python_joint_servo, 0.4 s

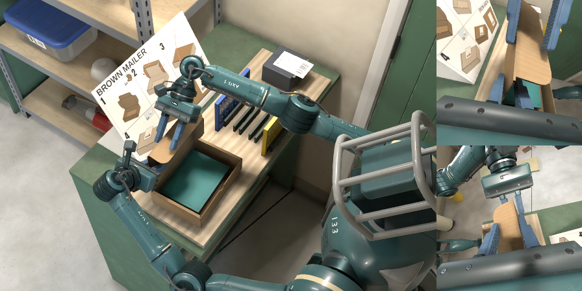R joints 102 -10 -60 9 -71 92 -64, 609 67 242, -8 71 -70, 100 3 -8, 39. L joints 75 20 -35 51 -84 93 -61, 617 103 173, 1 -83 -56, -100 -2 1, 20. Torso joints 315. Base. Camera 4 695 1393, 34 -49 -81, -82 -57 0
right.servo_j([1.784, -0.180, -1.051, 0.149, -1.242, 1.614, -1.114])
right.gripper.move(0.039)
left.servo_j([1.303, 0.343, -0.602, 0.885, -1.458, 1.629, -1.070])
left.gripper.move(0.020)
torso.move(0.315)
base.move(0.000, 0.000, 0.000)

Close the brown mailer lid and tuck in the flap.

right.servo_j([1.785, -0.187, -1.054, 0.131, -1.246, 1.612, -1.125])
right.gripper.move(0.038)
left.servo_j([1.289, 0.401, -0.586, 0.924, -1.435, 1.661, -1.069])
left.gripper.move(0.032)
